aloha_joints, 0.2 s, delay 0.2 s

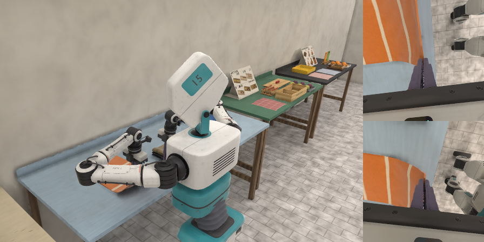R joints 96 44 -91 122 -88 84 -13, 383 -131 971, 7 9 -99, -100 -2 -7, 3. L joints 84 38 -79 122 87 -94 -6, 378 101 971, 7 -8 -99, -100 -2 -7, 3. Torso joints 378. Base. Camera -632 986 1880, 58 -71 -41, -77 -64 3
[1.471, 0.657, -1.372, 2.124, 1.514, -1.637, -0.101, 0.02, 1.673, 0.772, -1.591, 2.136, -1.529, 1.473, -0.224, 0.02, 0.378, 0.000, 0.000, 0.000]

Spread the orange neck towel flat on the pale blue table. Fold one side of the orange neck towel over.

[1.488, 0.664, -1.356, 2.168, 1.530, -1.650, -0.064, 0.03, 1.691, 0.784, -1.577, 2.179, -1.519, 1.486, -0.192, 0.03, 0.378, 0.000, 0.000, 0.000]
